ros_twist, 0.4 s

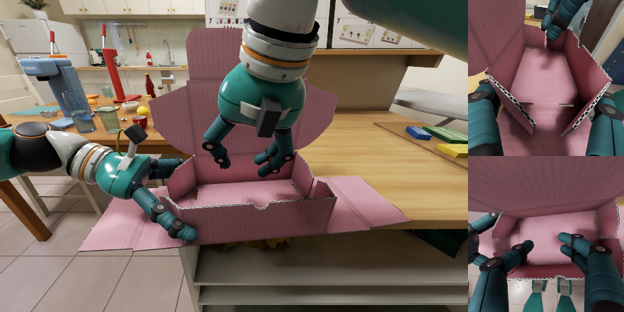R 430 -15 920, 37 13 -92, 6 -99 -11, 40, tips 0 -28 146, 12 27 147, -12 31 148. L 429 64 854, 3 -91 -41, -100 -6 6, 126, tips 0 83 142, 12 -77 145, -12 -75 146. Base. Head 0 30. Camera 199 0 1064, 87 0 -50, 0 -100 0

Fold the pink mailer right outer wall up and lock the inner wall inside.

right_twist: {linear: {x: -0.026, y: 0.092, z: 0.180}, angular: {x: 0.46, y: -0.31, z: 1.08}}
right_gripper: {position: 0.040}
right_thumb: {thumb_x: 0.000, thumb_y: 0.000, thumb_z: 0.000}
right_index: {index_x: 0.000, index_y: 0.000, index_z: 0.000}
right_middle: {middle_x: 0.000, middle_y: 0.000, middle_z: 0.000}
left_twist: {linear: {x: -0.001, y: 0.006, z: 0.000}, angular: {x: 0.00, y: 0.00, z: -0.05}}
left_gripper: {position: 0.125}
left_thumb: {thumb_x: 0.000, thumb_y: -0.008, thumb_z: 0.001}
left_index: {index_x: 0.000, index_y: 0.005, index_z: 0.000}
left_middle: {middle_x: 0.000, middle_y: 0.006, middle_z: 0.001}
cmd_vel: {linear: {x: 0.000, y: 0.000}, angular: {z: 0.000}}
head: {pan: 0.00, tilt: 0.00}
